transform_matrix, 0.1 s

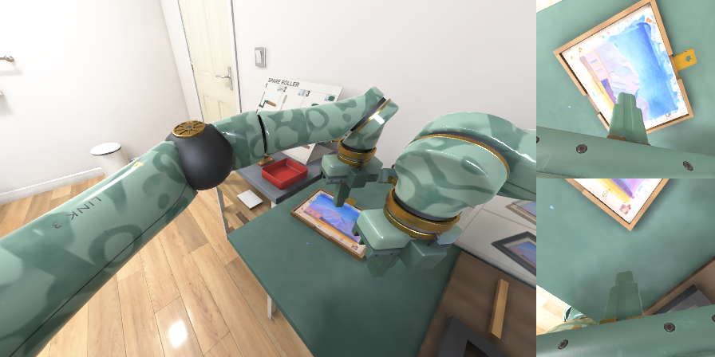R 460 -115 70, 0 0 -100, 34 -94 0, 0. L 619 -61 68, 2 1 -100, 35 -94 0, 0. Base. Camera 259 23 369, 79 21 -58, 26 -97 0
right matrix: 0.940 0.342 0.000 0.460 0.342 -0.940 0.005 -0.115 0.002 -0.005 -1.000 0.070; gripper: 0.000
left matrix: 0.937 0.350 0.015 0.619 0.350 -0.937 0.010 -0.061 0.018 -0.004 -1.000 0.068; gripper: 0.000
base: 0.000 0.000 0.000

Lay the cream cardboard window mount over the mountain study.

base: -0.008 0.003 -0.108
